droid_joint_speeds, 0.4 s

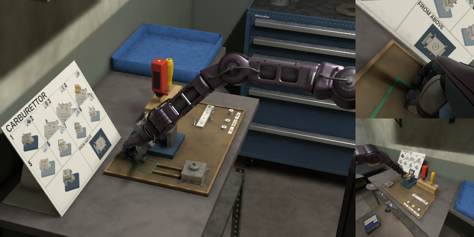R joints 46 94 -107 55 84 -22 78, 166 -756 907, 0 0 -100, 0 -100 0, 5, tips 15 27 90, 15 52 92, 5 36 63, -8 33 55, -18 33 50. Torso joints 752. Base. Camera 1495 -35 2002, -78 -34 -53, -40 91 1

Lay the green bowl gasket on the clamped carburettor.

[0.00, 0.00, 0.00, 0.02, -0.03, 0.00, 0.03, 1.00, -0.003, 0.010, 0.000, 0.002, -0.014, 0.000, 0.000, 0.000, 0.000, 0.000, 0.000, 0.000, 0.000, 0.000, 0.000, 0.000, 0.000, 0.000, 0.000]
